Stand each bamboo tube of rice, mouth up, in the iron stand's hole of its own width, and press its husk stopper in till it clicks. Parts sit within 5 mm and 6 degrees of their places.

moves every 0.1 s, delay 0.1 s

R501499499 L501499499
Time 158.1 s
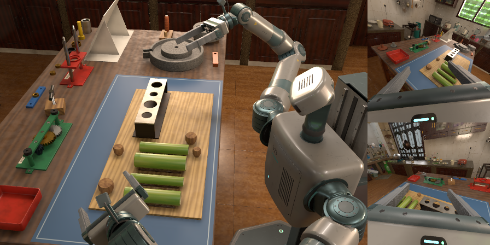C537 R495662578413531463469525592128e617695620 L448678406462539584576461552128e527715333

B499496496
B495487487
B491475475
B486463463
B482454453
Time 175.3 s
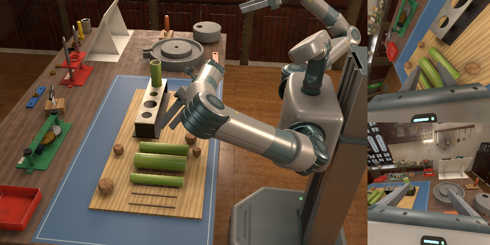C537 R563662670405531500508525597128e692694661 L481715514441580486552551569056e511647444

L505506450532466487500
L505508443529469488500
L504510437525473490500e530546418
L502516436517482493500e532547427
L500522442510490496500e531542442
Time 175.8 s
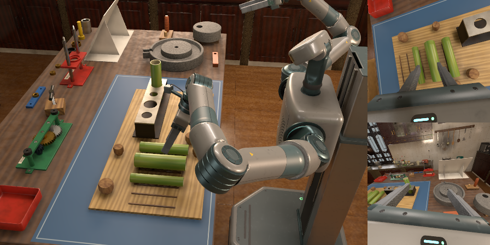C537 R563661670405531500508525597128e692695661 L482718491461592501518506598056e520661410

L498527460
L497528478
L498520491
L499510497
hold
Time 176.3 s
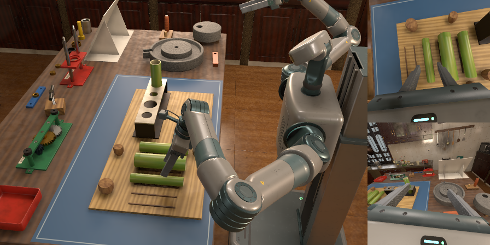C537 R563661670405531500508525597128e692694661 L481728477463593505512500599056e528675393

hold
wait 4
L500500500
hold
hold
hold
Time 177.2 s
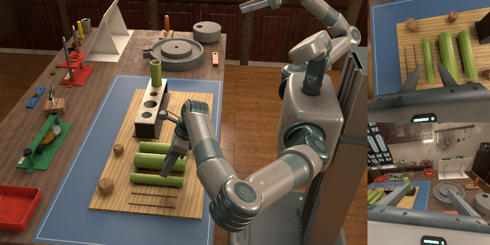C537 R563661670405531500508525597128e692694661 L481729477463593504512500599056e528675393

L500509500500499500493
L498520500
L497530500
L496534500
L497531500e496512499
L498524500
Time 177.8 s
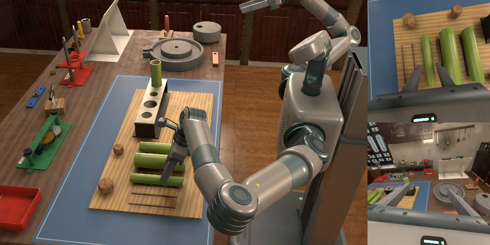C537 R563662670405531500508525597128e692694661 L480738478463593504511500599049e526679393

L499513500
hold
L500501499
hold
hold
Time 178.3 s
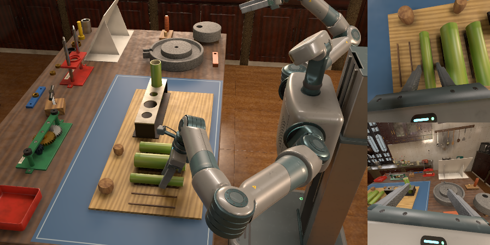C537 R563662670405531500508525597128e692694661 L479744478463593504511500599049e525682393

hold
L501499500500500500460
L501499500500500500460
L501499500500500500462
hold
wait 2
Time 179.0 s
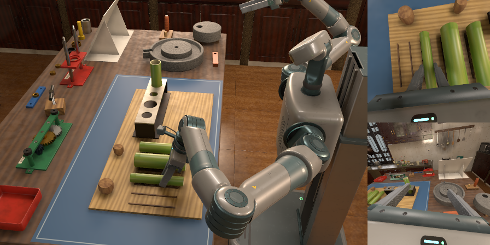C537 R563661670405531500508525597128e692694661 L479744478463593504511500599032e525682393

L501491499
L501480500
L500462503497503502500
L499449509493508504500
L496444520484516507500e485458534
L494448530477524510500e479452549
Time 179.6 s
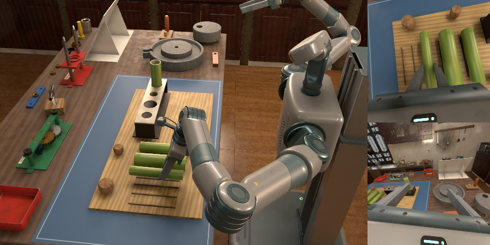C537 R563661670405531500508525597128e692694661 L479734479462592503515503599032e525677395

L492457535471530512500e476453558
L492465536469532513500e479459557
L492471536468533514500e482464556
L492474537469533514500e486468553
L492476538469533514500e490471551
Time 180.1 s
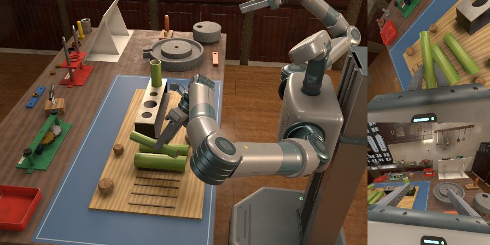C537 R563662671405531500508525597128e692694661 L475717491447584487545541579032e516658418

L492477539469533513500e494474548
L492477540468533513500e496477544
L492478541468533513500e499479540
L492478542469534513500e502480536
L493480543469534513500
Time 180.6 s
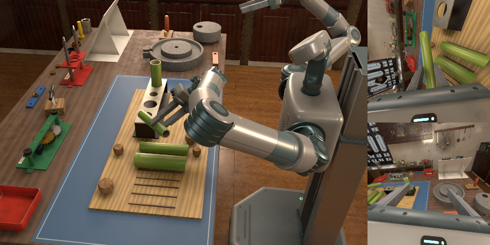C537 R563662671405531500508525597128e692694661 L471707511422561485559579515032e513646438

L494480544469533514500
L494481545469533514500
L495482546468533513500
L495483546468534513500e509486512
L496484546468534513500e510487509
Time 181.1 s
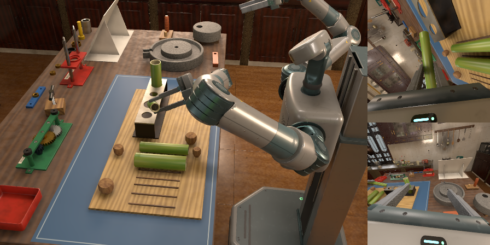C537 R563662671405531500508525597128e692694661 L468699530409541504534580451032e515640450

L497485547469534513500e510488505
L497487547469533513500e509489503
L497488547469533513500e509489502
L498488548469534513500e510489503
L499489550469534513500e511487507
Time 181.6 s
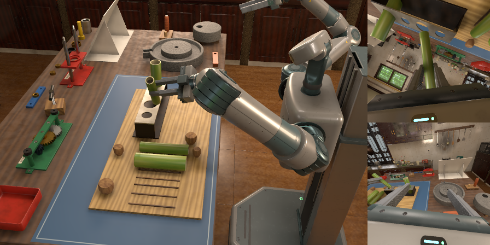C537 R563662670405531500508525597128e692694661 L466693549410532530490552415032e519634453

L498490557470532513500e512485519
L497491564473529512500e511485534
L495494567481521508500e507489548
L495498565489513505500e501496554
L496506552
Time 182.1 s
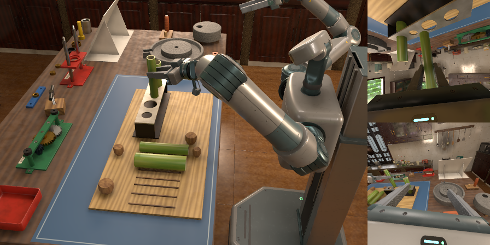C537 R563662670405531500508525597128e692694661 L464690577425536556442504419032e524628463

L497512537
L499510519
hold
L501500501
hold
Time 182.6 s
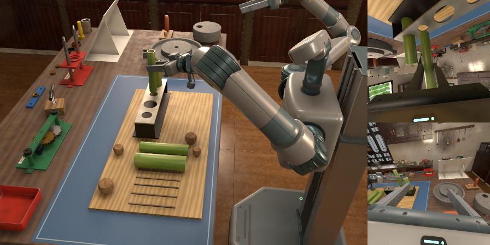C537 R563662671405531500508525597128e692694661 L463694592428537558437500422032e521630477

hold
hold
L500502499
L500505499500500499500
L500508499
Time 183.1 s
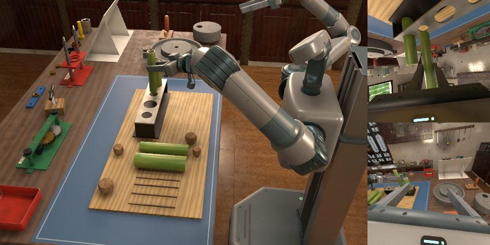C537 R563662670405531500508525597128e692694661 L463694593428537558438500422032e521631478

L500509499
L501509499
L501510499
L501512499
L501516499
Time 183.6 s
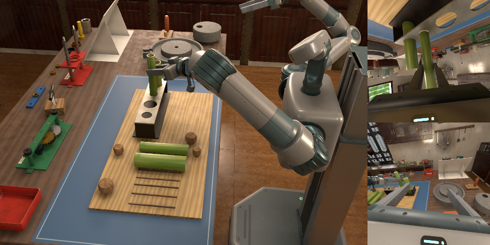C537 R563662670405531500508525597128e692694661 L463699593428538558438500422032e519633478

L501522499e490513507
L501526499
L501528499
L501527499
L501524498
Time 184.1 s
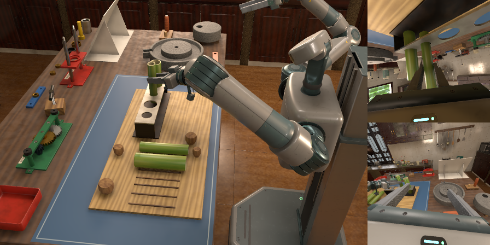C537 R563662671405531500508525597128e692694661 L463708593428538558438500422032e514639480

L501519498
L501512499
L501507499
hold
hold
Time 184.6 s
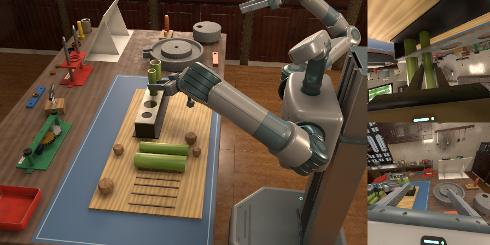C537 R563662670405531500508525597128e692694661 L463716593428538558437500422032e510645482

hold
hold
L501499499
hold
L501499498
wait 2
L501499498500500500510
L502499498
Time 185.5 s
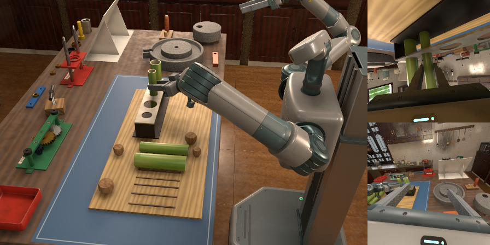C537 R563662670405531500508525597128e692694661 L463717593428538558437501422032e509646481

hold
hold
hold
hold
hold
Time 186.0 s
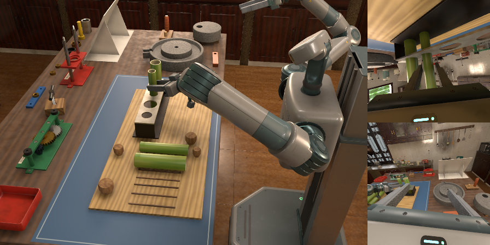C537 R563662670405531500508525597128e692694661 L463717592428538558437500422042e509645481

hold
L508494494500500500528
L515489487501499500500
L525482474507493497500e510485487
L529478463514485494500
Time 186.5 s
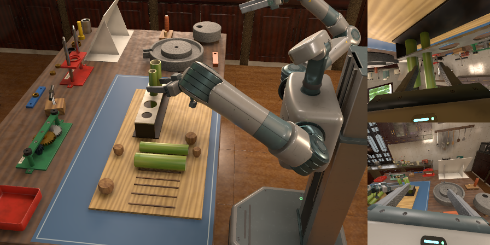C537 R563662671405531500508525597128e692694661 L466715590428538558438501421070e510644480

L527481457522477491500
L519486455527470489500
L511492456531467487500e491512503
L507496457532465486500e490514507
L505498458533465487500e489516507
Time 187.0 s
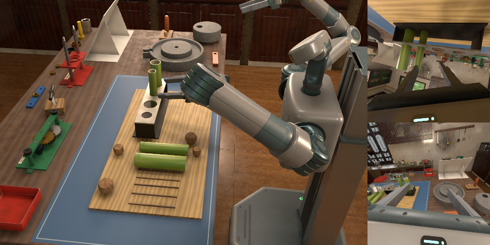C537 R563662670405531500508525597128e692694661 L475708572414533540474539412070e511643475

L504499458533465487500e489517506
L504501458533465487500e489517503
L504502457533465487500e497504501
L504504458532465487500e507489500
L505503459532465487500e515477496
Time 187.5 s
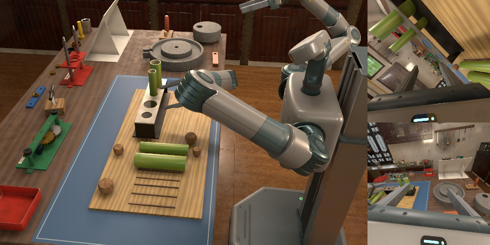C537 R563662670405531500508525597128e692694661 L476709556408538513521574437070e507649476

L506504459532465486500e514480489
L506504460533465486500e507489481
L506506460533465486500e507490475
L506506461533466487500e504495469
L507505462532466487500
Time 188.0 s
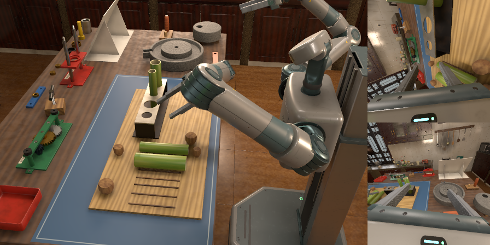C537 R563662670405531500508525597128e692694661 L478711537419558489558581505070e511642470

L508506463532466486500
L507506464532466486500
L507507465532466486500
L507506466532466487500e501518445
L508507466532465486500e505520441
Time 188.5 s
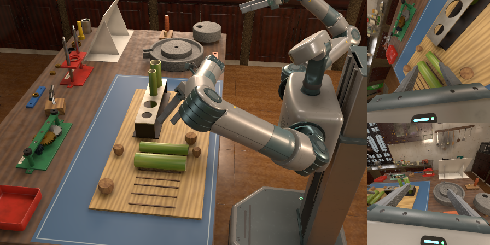C537 R563662670405531500508525597128e692694661 L481714522441580486553551568070e510646450

L507507462532466486500
L507509458531467487500e510535429
L505516453525474490500e513540430
L503524454517482493500
L500530466509490496500
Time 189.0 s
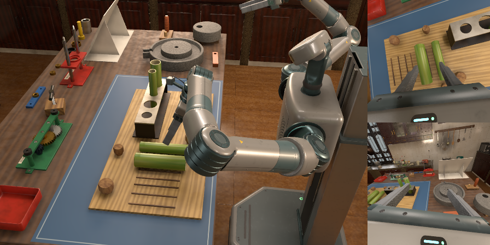C537 R563661670405531500508525597128e692694661 L483719505461592502518506598070e514658422

L498530481
L498522493
hold
hold
hold
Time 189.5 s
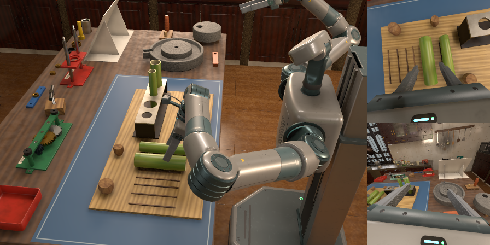C537 R563662670405531500508525597128e692694661 L482729498463593505512500599070e515669411

L500510499
L498521499
L496532498
L495535498
L496532499500500500500e493516502
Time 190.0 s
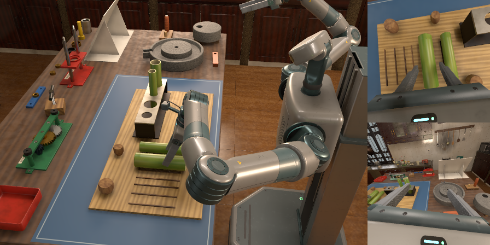C537 R563662670405531500508525597128e692694661 L481736498463593504512500599070e514672410

L497525500e495511502
L499515500
hold
hold
hold
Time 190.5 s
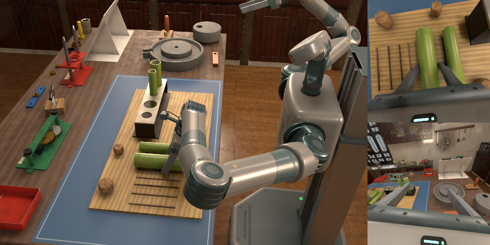C537 R563662670405531500508525597128e692695661 L480745498463593504512500599070e512677411

L500499499500500500460
L500499499500500500460
L500499499500500500460
L501499499500500500490
L501499499500500500490
L501499499500500500490
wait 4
L501489500
L500478500499501500500
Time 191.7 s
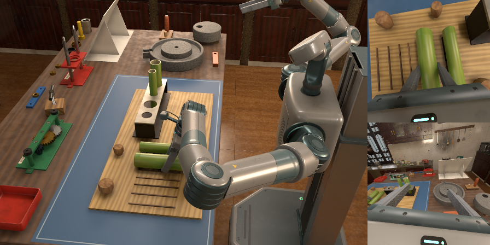C537 R563662670405531500508525597128e692695661 L480745498463593504512500599053e512677411

L499460502493507503500
L497447503486515507500
L496446508478523511500e499457532
L494453512473529513500e497457540
L492462516469532514500e495461545
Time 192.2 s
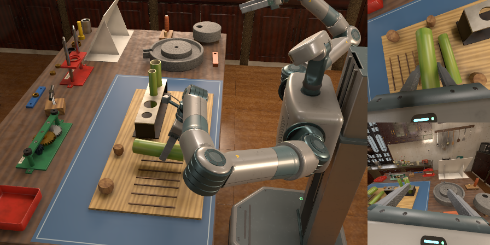C537 R563661670405531500508525597128e692695661 L479729499458591497526515595053e512667416

L491468519468533514500e496466545
L490471521468533514500e497470543
L490472523468533514500e499473539
L490473524469533514500e502476536
L490474526469533513500e504478532
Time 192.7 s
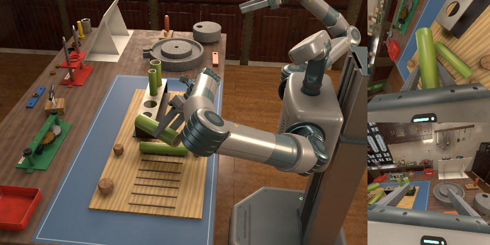C537 R563662671405531500508525597128e692694661 L475717507438577484555557561053e511652435

L490475528468533513500e504480527
L490476529468534514500e506481523
L490477530468534514500e507483518
L491478531469534514500e509484513
L492478532469533513500e510485508
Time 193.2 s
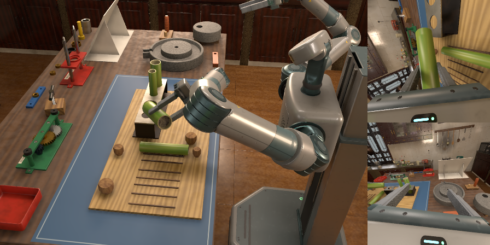C537 R563662671405531500508525597128e692694661 L470706520415553491553584489053e513643447

L493479533469533513500e510487504
L493481534469533514500e510488499
L493482534469534514500e511489495
L494483534468534514500
L494484535468534513500
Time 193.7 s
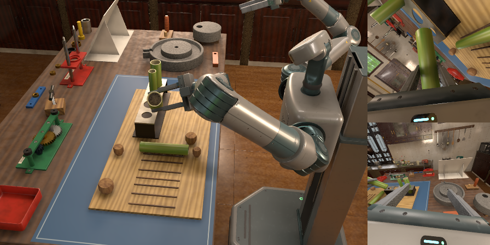C537 R563662670405531500508525597128e692694661 L466698535408535515516571432053e517637449

L495485535468533513500
L495487536469533513500e513490491
L495487538469534514500e514487496
L494488542470533513500e514484506
L492490550475528511500e509484524
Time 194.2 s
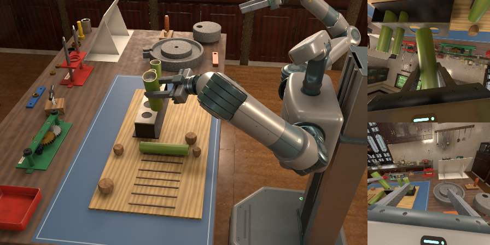C537 R563662670405531500508525597128e692694661 L463693551416533544464529411053e523632446

L490495556481521508500e503488541
L490504550489512505500e494497544
L492511537
L495510520
L498505507
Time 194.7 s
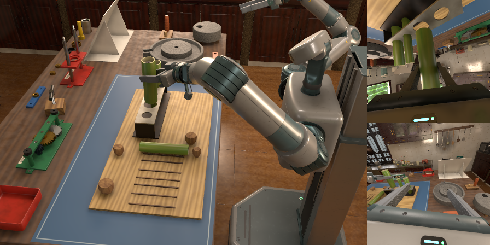C537 R563662671405531500508525597128e692694661 L459693573427538558438499422053e524628459

hold
hold
hold
hold
L500501500500500500500
L500504500
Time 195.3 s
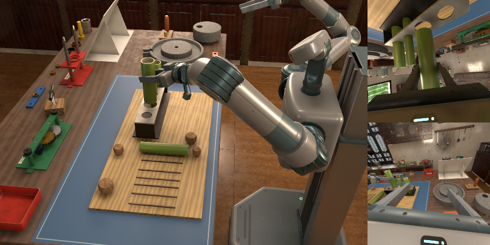C537 R563662670405531500508525597128e692694661 L459694575427537558438500422053e522630461

L500507500
L500509500
L501509499
L501510499
L501512499e488514498
